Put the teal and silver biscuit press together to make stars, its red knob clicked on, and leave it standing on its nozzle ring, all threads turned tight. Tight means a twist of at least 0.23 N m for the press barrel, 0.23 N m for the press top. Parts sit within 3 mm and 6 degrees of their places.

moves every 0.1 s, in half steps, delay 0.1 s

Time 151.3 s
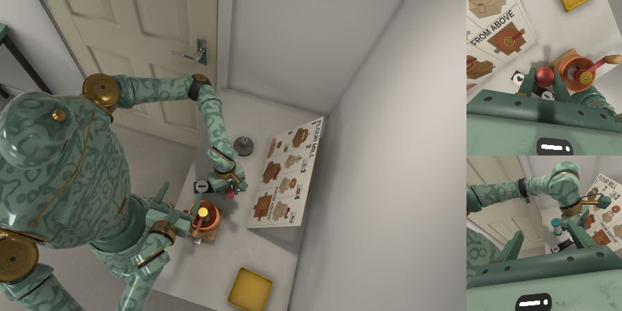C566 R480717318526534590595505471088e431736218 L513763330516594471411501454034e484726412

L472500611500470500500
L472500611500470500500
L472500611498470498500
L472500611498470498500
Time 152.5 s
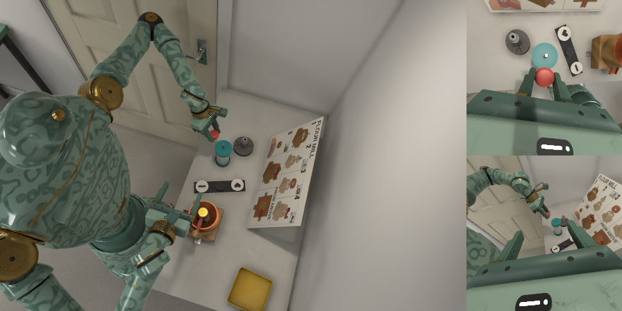C566 R480717318526534590595505470088e431736218 L500767386533592479446500416034e443705459

hold
hold
hold
L507500495
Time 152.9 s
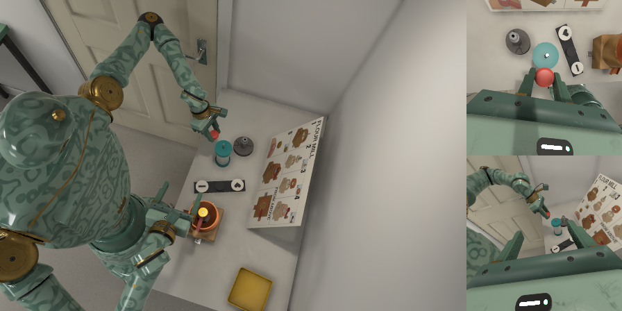C566 R480717319526535590595505470088e431736218 L500767386533592479446500416034e443705459

L517502490
L530504480
L537506477
L534506479
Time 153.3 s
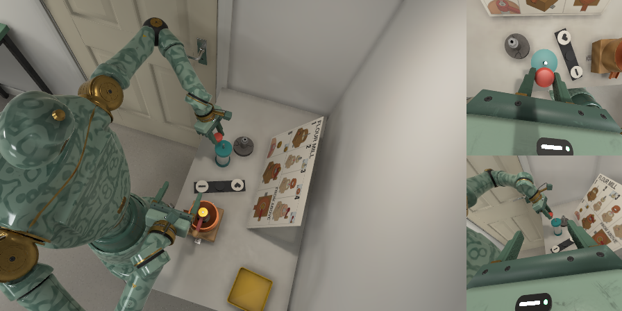C566 R480717319526535590595505470088e431736218 L504768383533592479446500416034e447709457

L524504485
L511504490
L504504497
L500506500
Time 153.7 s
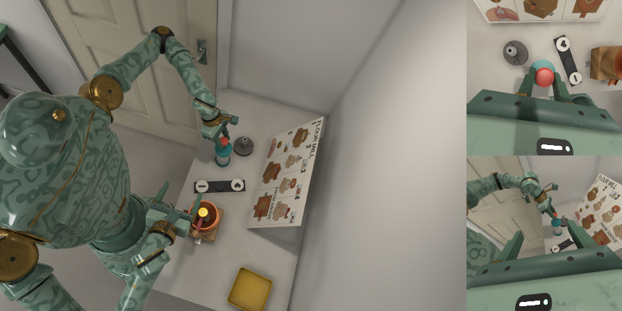C566 R480717318526535590595505470088e431736218 L509769380533592479446500416034e452715454

L498506500
L498506500
L498506500
hold
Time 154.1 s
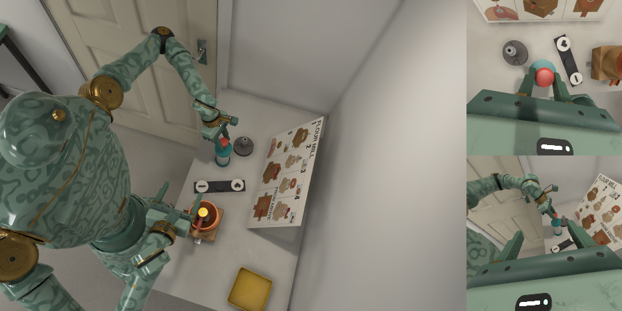C566 R480717318526535590595505470088e431736218 L509771380533592479446500416034e452715453

hold
hold
L500506500
L500512500
L498516500
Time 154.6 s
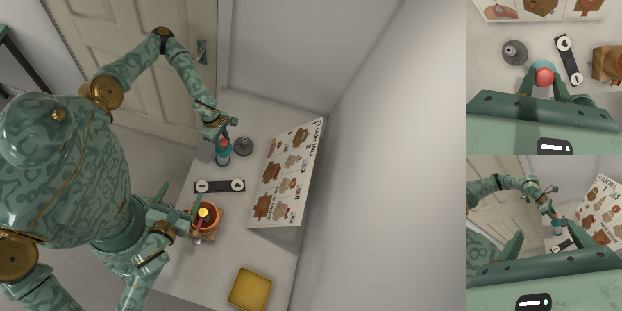C566 R480717318526535590595505470088e431736218 L509772380533592479446500416034e452716453

L498516500
L498520502
L498524502
hold
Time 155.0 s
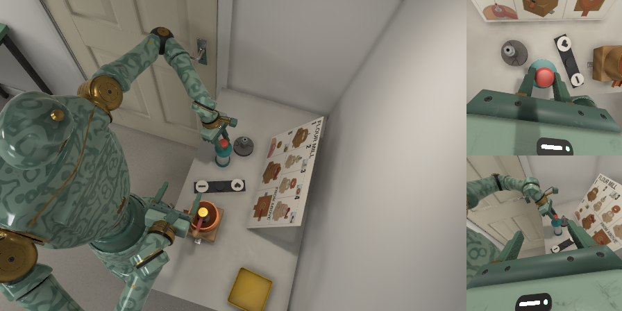C566 R479716318526534590595504470088e431736218 L509773380534591478446500416034e451716453

L498524502
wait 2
L498512502
L498502502503500504522
L500500502
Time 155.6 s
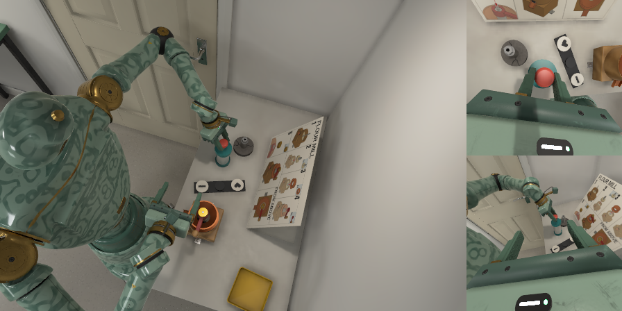C566 R480717318526534590595505470088e431736218 L509773380534592478446500416034e451716454

L500498500
hold
L498496500
L500488500
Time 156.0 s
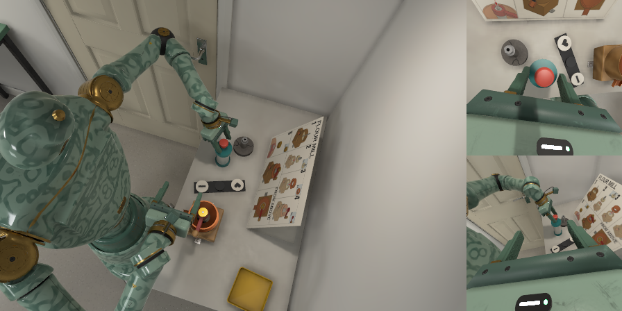C566 R480717318526534590595504470088e431736218 L509773380533592479446500416056e452716453

L498474500
L488458500
L478448501
L464460501
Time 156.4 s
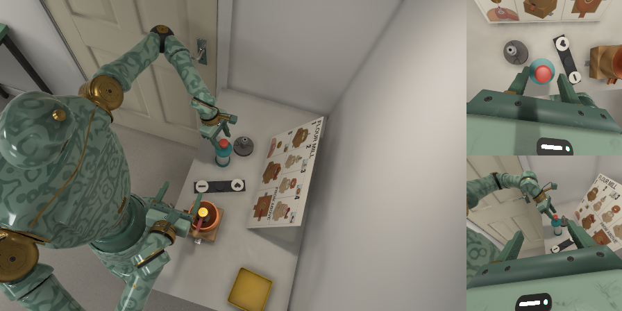C566 R480717318526534590595505471088e431736218 L507766380533592479446500416056e451714454

L456478502
L464490501
L476494501
L488498500
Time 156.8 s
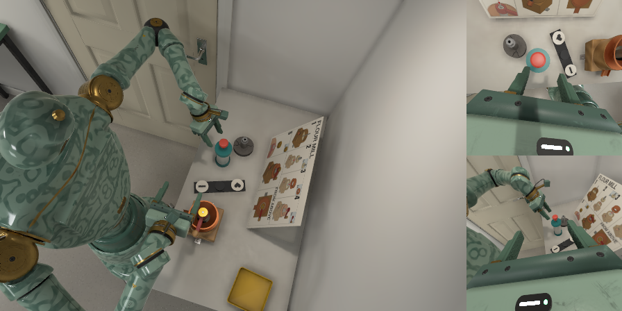C566 R480717319526534590595505471088e431736218 L500762381533592479446501416056e448709456

hold
hold
hold
hold
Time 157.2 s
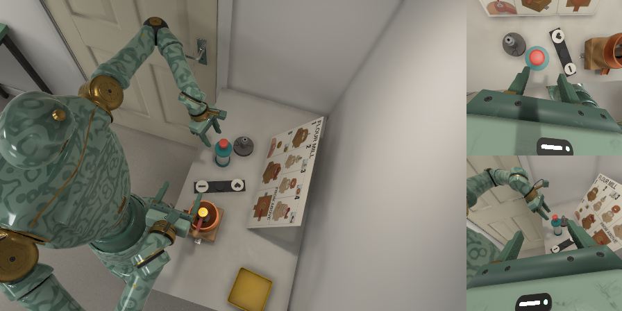C566 R480717318526535590595505470088e431736218 L499762381533592479446500416056e447708457

hold
hold
hold
hold
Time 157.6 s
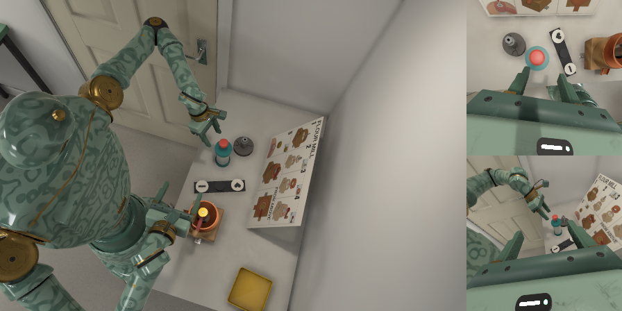C566 R480717318526535590595505470088e431736218 L499762381533592479446500416056e447708457

done
